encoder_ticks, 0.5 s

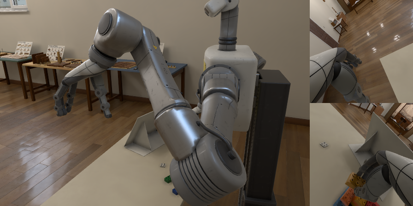R joints -52 69 -11 108 -1 -4 57, 227 -555 163, 0 1 -100, 99 11 0, 26, tips 15 29 134, 26 71 135, 6 71 135, -11 47 60. L joints -3 83 48 139 93 -99 44, 402 449 667, 0 0 -100, -100 0 0, 104, tips 9 10 133, 25 -112 135, 6 -113 135, -11 -113 131. Torso joints 904. Base. Camera 75 1019 917, 23 -91 -34, -97 -24 -2
1452,2832,1927,3282,2038,2006,2695,26,15,29,134,26,71,135,6,71,135,-11,47,60,2015,2991,2593,3634,3103,925,2549,104,9,10,133,25,-112,135,6,-113,135,-11,-113,131,904,0,0,2048

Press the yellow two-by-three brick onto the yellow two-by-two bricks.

1470,2766,1964,3239,2072,1937,2734,11,16,55,125,24,58,131,6,58,130,-11,46,61,2015,2991,2593,3634,3103,925,2549,104,9,10,133,25,-112,135,6,-113,135,-11,-113,131,904,0,0,2048
